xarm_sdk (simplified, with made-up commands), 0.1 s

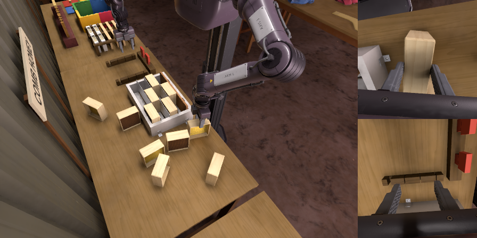R 290 -383 196, 0 0 -100, -99 11 0, 57. L 236 255 113, 1 0 -100, 35 94 0, 47. Base. Camera 683 703 908, -37 -51 -78, -82 58 1
right.set_servo_cartesian([289.9, -382.6, 196.0, 180.0, 0.1, -96.4])
right.set_gripper_position(439)
left.set_servo_cartesian([236.4, 255.4, 112.5, -180.0, 0.4, 159.8])
left.set_gripper_position(360)
base.move(0.0, 0.0, 0.0)

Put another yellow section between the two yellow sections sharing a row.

right.set_servo_cartesian([290.2, -382.5, 195.9, 180.0, 0.0, -96.4])
left.set_servo_cartesian([236.6, 255.6, 113.2, -180.0, 0.4, 159.8])
left.set_gripper_position(273)
base.move(0.1, 0.0, 0.0)
